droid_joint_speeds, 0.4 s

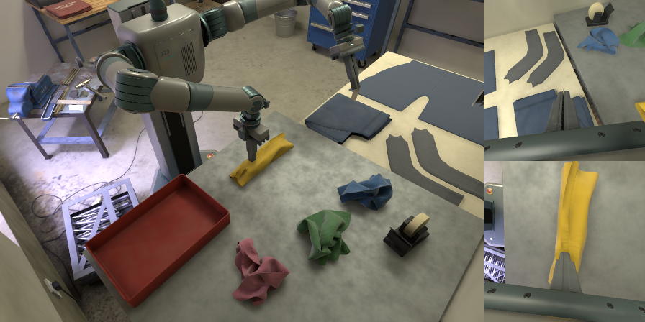R joints 111 17 -120 103 -74 64 -12, 569 -45 57, 0 0 -100, 100 -2 0, 0. L joints 112 67 -105 105 -94 60 30, 688 408 193, 55 -16 -82, -19 -98 7, 2. Torso joints 658. Base. Camera 1132 -592 887, -51 45 -73, 70 71 -5

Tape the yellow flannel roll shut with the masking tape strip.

[0.00, 0.00, 0.00, 0.01, 0.00, 0.00, 0.01, 1.00, 0.00, 0.00, 0.00, 0.00, 0.00, 0.00, 0.00, 1.00, 0.000, 0.000, 0.000, 0.003]
